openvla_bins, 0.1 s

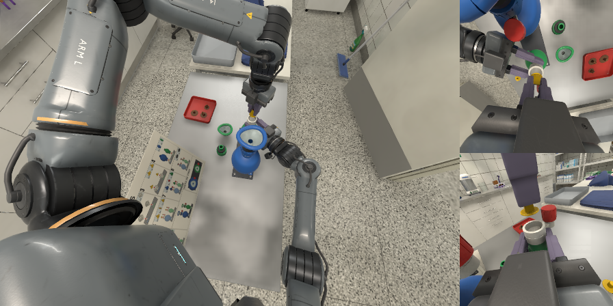R 91 -127 687, -60 -67 43, 79 -56 24, 38. L 90 -161 612, -1 38 92, -78 -58 24, 14. Base. Head 49 67. Camera 1508, 0 -39 -92

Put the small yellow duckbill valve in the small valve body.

128 128 128 128 128 128 0 128 129 131 128 128 128 0 128 128 128 128 128
